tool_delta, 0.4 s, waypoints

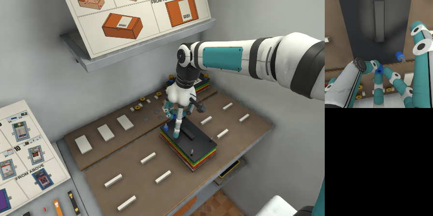R 43 533 499, -16 99 -2, -93 -15 33, 11, tips 0 -11 147, 89 -29 145, 8 12 147, -9 11 147, -92 -30 144. Base. Camera 648, -1 70 71, 100 1 0

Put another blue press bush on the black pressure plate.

R515438480501500500489t500510494i500500500m494493495r505493495l503500501 B500500500
